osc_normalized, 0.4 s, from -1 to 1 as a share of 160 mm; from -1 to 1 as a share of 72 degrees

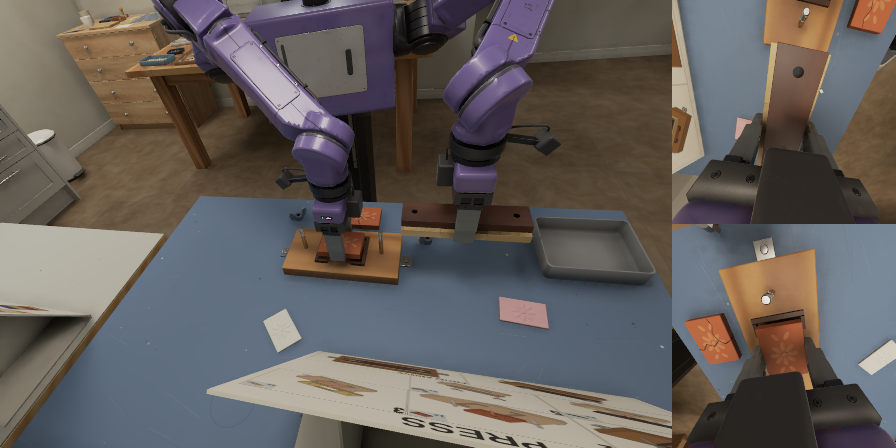R 524 11 48, 0 0 -100, 98 -22 0, 55. L 569 214 118, 0 0 -100, -98 22 0, 57. Base. Camera 953 61 508, -72 -9 -69, 1 99 -14

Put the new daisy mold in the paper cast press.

[-0.003, -0.003, -0.067, 0.000, 0.000, 0.000, 0.03, 0.000, 0.000, 0.000, 0.000, 0.000, 0.000, 0.00, 0.000, 0.000, 0.000]
